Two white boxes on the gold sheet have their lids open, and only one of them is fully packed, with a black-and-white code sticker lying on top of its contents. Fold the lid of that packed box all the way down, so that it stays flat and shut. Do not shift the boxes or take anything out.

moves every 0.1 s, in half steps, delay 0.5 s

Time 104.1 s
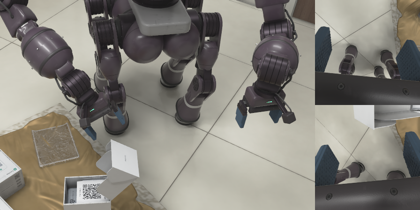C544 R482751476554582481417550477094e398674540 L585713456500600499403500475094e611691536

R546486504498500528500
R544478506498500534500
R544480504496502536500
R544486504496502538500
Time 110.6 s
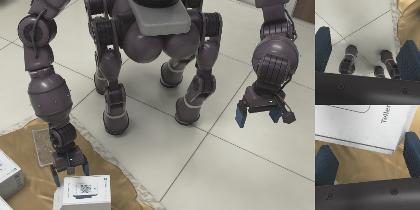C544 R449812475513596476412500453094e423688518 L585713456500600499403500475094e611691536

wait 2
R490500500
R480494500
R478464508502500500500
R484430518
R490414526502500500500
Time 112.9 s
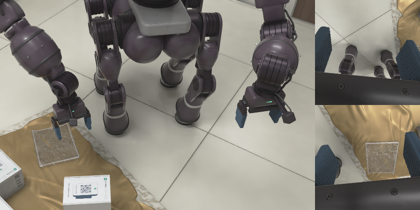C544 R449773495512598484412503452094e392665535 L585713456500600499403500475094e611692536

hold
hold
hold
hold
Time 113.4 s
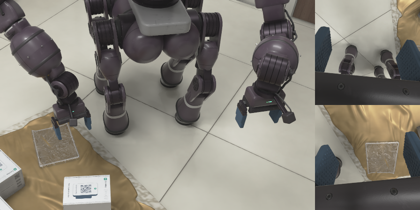C544 R449773495512598484412503452094e392665534 L585713456500600499403500475094e611692536

done
